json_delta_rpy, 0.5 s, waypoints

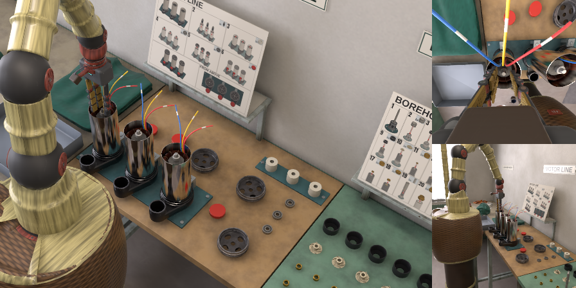R 445 239 242, 0 0 -100, 0 -100 0, 31. Base. Camera -481 -851 1594, 56 39 -73, 60 -80 4

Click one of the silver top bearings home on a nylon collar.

{"arm": {"position": {"x": -5.9, "y": -56.3, "z": 50.1}, "rotation": {"roll": 0.0, "pitch": -0.1, "yaw": 0.0}, "grip": 0.41}}
